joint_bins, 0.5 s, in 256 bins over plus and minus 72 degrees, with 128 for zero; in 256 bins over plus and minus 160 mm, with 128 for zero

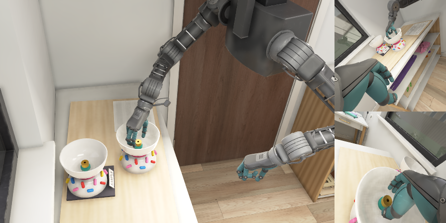R joints 41 12 -56 85 23 -67 28, 575 37 142, 0 1 -100, 89 45 0, 52, tips 15 16 125, 23 84 126, 6 82 126, -10 40 66. L joints -46 45 46 124 85 -72 -43, 320 448 212, 0 0 -100, -77 64 0, 30, tips 15 -25 124, 23 -69 126, 6 -69 125, -10 -40 66. Torso joints 458. Base. Camera 1007 1047 1183, -38 -68 -63, -89 45 4

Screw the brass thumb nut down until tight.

131 131 127 124 145 137 104 101 128 128 127 128 123 128 128 123 128 128 128 128 128 128 128 128 128 128 128 79 128 128 128 128 128 128 128 128 128 128 128 128 128 128 128 128
